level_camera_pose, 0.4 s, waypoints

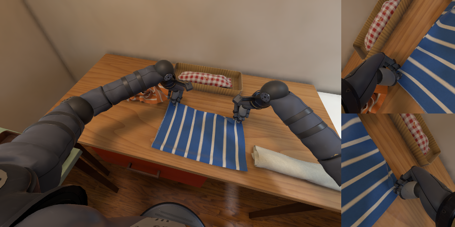R 297 532 380, 4 97 -25, -13 25 96, 0, tips 15 41 124, 20 54 126, 4 51 125, -12 49 122, -27 51 109. L 18 532 474, -15 97 -20, -57 -25 -78, 0, tips 17 -48 121, 22 -60 126, 4 -56 125, -12 -53 122, -28 -55 109. Base. Head 15 52. Camera 1409, 0 79 62, 100 0 0
R574633345504597475487525596000t500500500i500500500m500500500r500500500l500500500 L505633369485597480443475422000t500500500i500500500m500500500r500500500l500500500 B500500500 E500500

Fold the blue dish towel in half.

R575633349504597475487525596018t500487500i501510499m500513500r500514499l500514500 L505632371485597480443475422024t498522504i500493500m500489501r500486500l500486500
